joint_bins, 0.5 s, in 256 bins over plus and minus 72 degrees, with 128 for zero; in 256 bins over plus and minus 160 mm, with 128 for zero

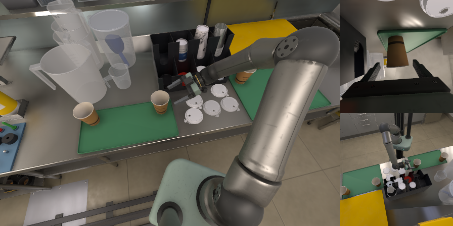R joints 3 45 26 106 46 68 40, 400 305 107, -56 71 -43, -79 -62 0, 92. Torso joints 498. Base. Head 20 60. Camera -5 173 672, 47 17 -87, 35 -94 0

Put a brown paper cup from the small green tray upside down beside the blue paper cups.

121 132 132 135 136 113 123 255 128 128 128 128 128 128
